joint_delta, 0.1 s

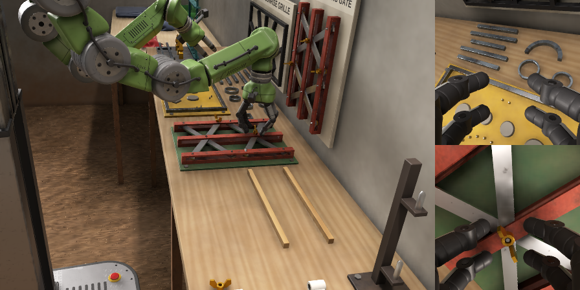R joints -18 26 27 53 130 134 4, 587 -30 904, 0 0 -100, -81 59 0, 31, tips 18 -24 146, 18 23 146, -18 24 146, -18 -24 147. L joints 10 -28 55 99 131 96 -122, 532 362 1040, 62 45 -64, 32 -89 -31, 36, tips 18 26 147, 18 -26 147, -18 -26 147, -18 26 146. Torso joints 747. Base. Camera 131 -1098 1447, 27 84 -46, 96 -28 5

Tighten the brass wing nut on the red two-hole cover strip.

R500496512490502496418493t500504500i500496500m500495500r500506499 L500500500500500500500501i500500500m500500500r500499500 B500500500
